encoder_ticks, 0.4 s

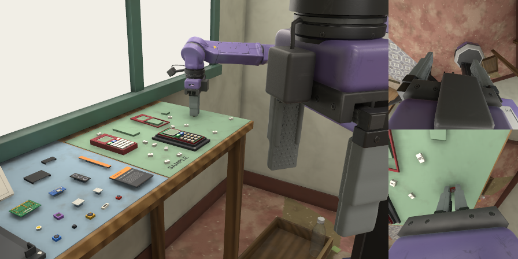R joints 126 126 55 115 31 115 -14, 286 -555 18, 0 -1 -100, -50 -87 1, 13. L joints 161 -14 -30 101 46 -82 -10, 462 362 275, 0 0 -100, 0 -100 0, 94. Torso joints 691. Base. Camera 640 590 432, -27 -89 -37, -96 29 1
3476,3485,2674,3359,2400,3361,1891,13,3877,1888,1705,3202,2577,1110,1929,94,691,0,0,2048

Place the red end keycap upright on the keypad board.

3436,3455,2740,3392,2429,3400,1789,10,3876,1889,1705,3202,2577,1110,1929,94,691,0,0,2048
